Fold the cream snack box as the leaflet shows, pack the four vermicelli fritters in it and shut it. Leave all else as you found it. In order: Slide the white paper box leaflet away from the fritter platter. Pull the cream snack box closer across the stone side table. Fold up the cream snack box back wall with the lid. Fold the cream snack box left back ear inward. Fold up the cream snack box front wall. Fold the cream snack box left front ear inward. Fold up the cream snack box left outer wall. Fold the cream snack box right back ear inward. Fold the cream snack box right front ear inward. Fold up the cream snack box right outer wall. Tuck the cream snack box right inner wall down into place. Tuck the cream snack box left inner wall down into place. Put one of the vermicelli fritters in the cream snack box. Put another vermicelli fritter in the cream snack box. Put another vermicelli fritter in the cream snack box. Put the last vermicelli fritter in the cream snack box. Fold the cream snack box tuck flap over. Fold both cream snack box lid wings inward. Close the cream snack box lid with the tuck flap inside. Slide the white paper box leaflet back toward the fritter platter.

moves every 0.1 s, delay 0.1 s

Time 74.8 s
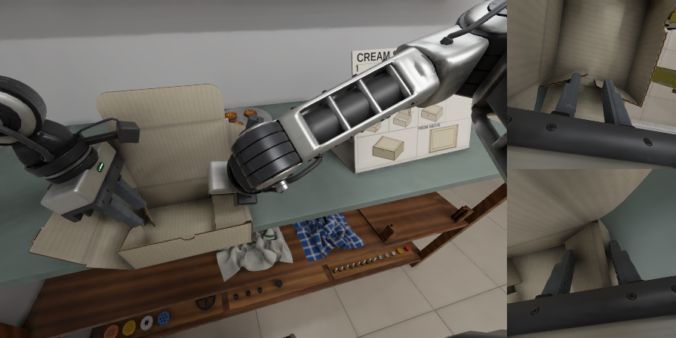C541 R490575324475581552596514524046e569507318 L450571305526596508524501403029e381521254

R502520502503500492489
R503514504501500495500
R503508505500499498490
R505503506499500499490
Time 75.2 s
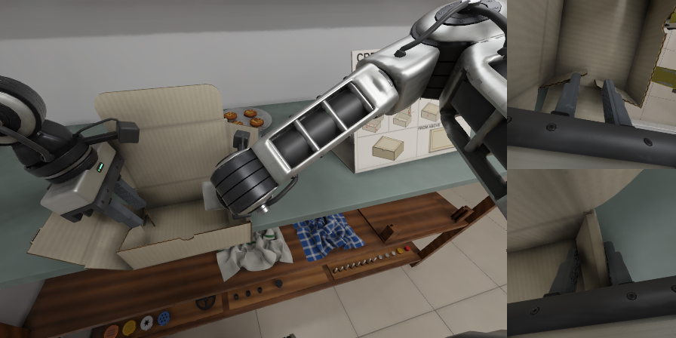C541 R491582325485581557597501524034e560509320 L450571305526596508524501403029e381521254

R507501506499501499490
R509500506500501499490
R510500505500501498490
R508501505500501497490
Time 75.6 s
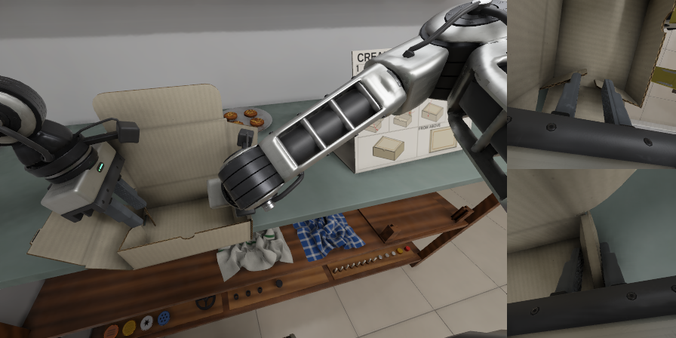C541 R492581326483581556597502525022e563509319 L450571305526596508524501403028e381521254

R506502504500501497491
R505503503500501498492
R504503503500501498493 L499506500499499501497
L500505500
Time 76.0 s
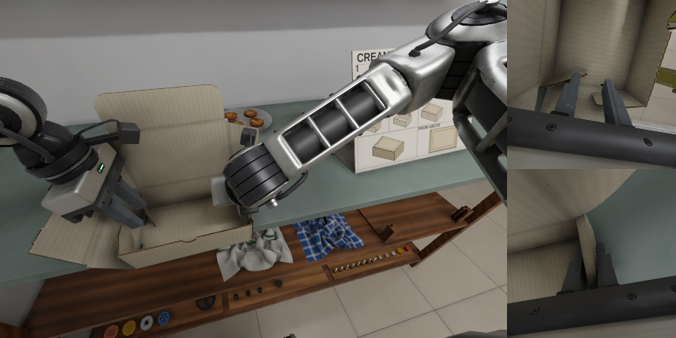C541 R494581326484581556597502525013e565509319 L450572305526596508524501403030e381521254

hold
R503503503500501498495
L500505500499500500497
R502503502500501498504
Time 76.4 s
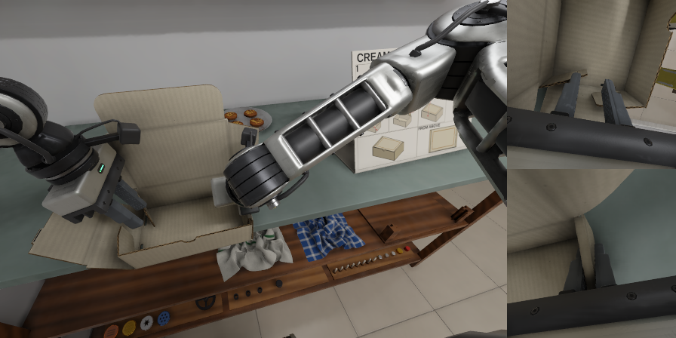C541 R494581326484581556597502525010e565509319 L450572305525597508525502403027e381521254

hold
hold
L500506499498500500494
L499508499498499500486
L500509498
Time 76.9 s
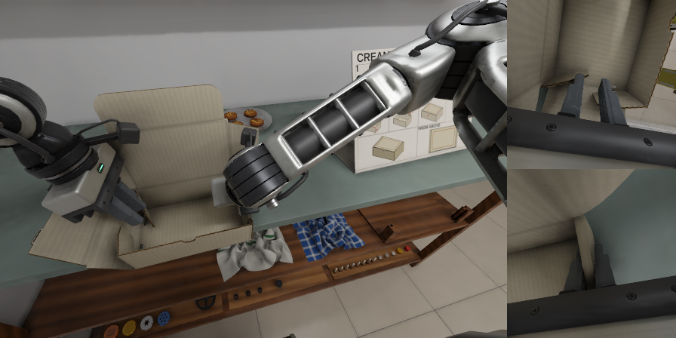C541 R494581326484581557597501525010e564509319 L449572305525596508525502403021e381521254

L500509498498499500500
hold
hold
R500509504500500499500 L500508498
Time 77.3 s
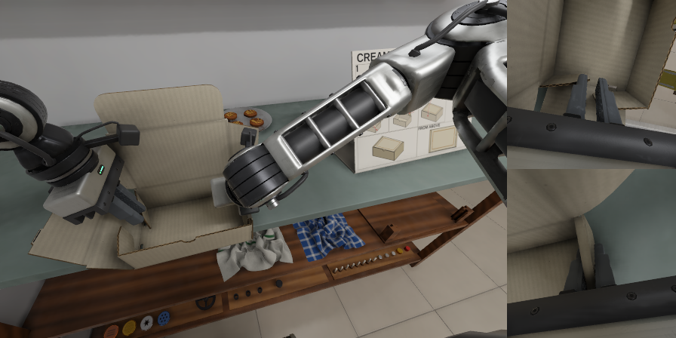C541 R494581326484581557597501525010e564509319 L449573305525596509526502404013e381522254

R499516505500499499500
R499521505
R499524504498500499510
R499523503
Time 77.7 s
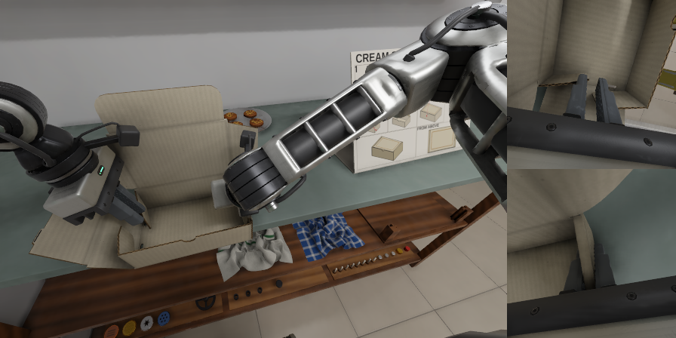C540 R493583327484580557596500526010e564510320 L449573306525597509526502404013e380522254

R499521504
R500522506
R500524506
R500524507504501498491
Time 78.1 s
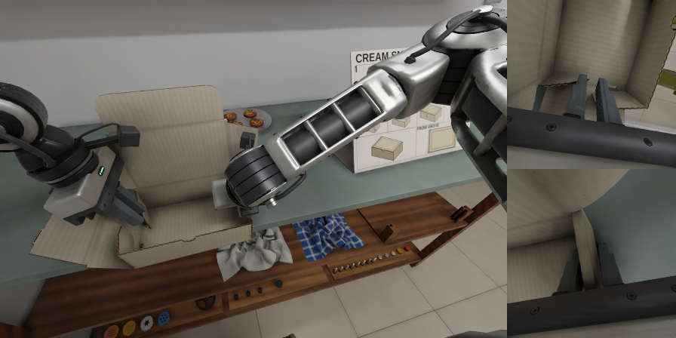C540 R493584327483583553596502527021e565511320 L449573306525597509526502404013e380522254

hold
R499502502500500500500 L499502503500500500500
R498502502499500501507
hold
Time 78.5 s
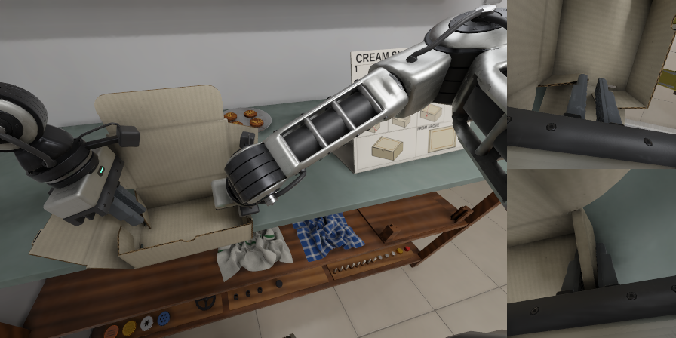C541 R494584325483585549596503528014e566510319 L449573305525596509526502404012e380522254

R500503502504500500500
R500504502
R500504502503500499491 L500503500499500500500
R501503504506501499500 L501506498497500499500
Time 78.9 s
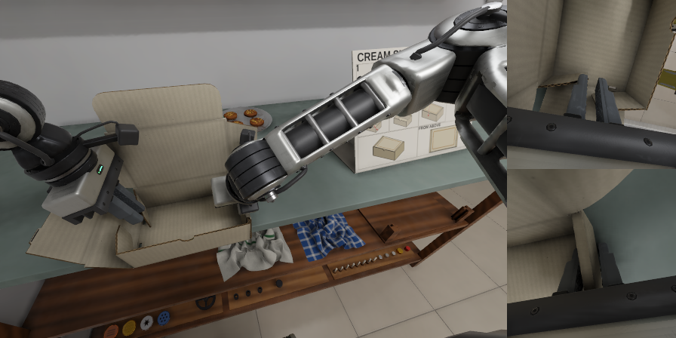C541 R493584326482584550596503528020e566510319 L449572305525596509526503404013e380521254

R502502507509502498500 L501509497496500499500
R502502506 L501510497
R502504504504501499500
R502505504
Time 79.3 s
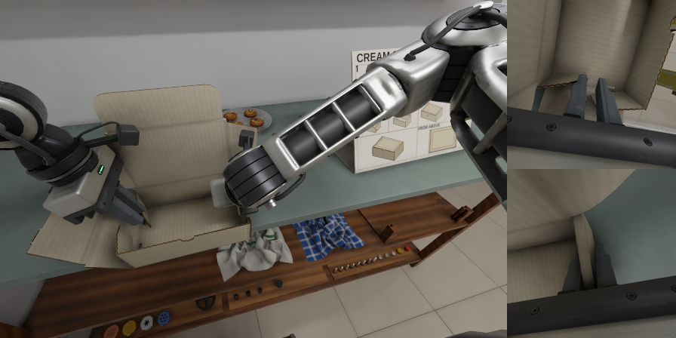C541 R493583327483581556596501528012e564510320 L449573305525596508527501404013e381522254

hold
hold
hold
L496507497497486500508
L491505497497474500510
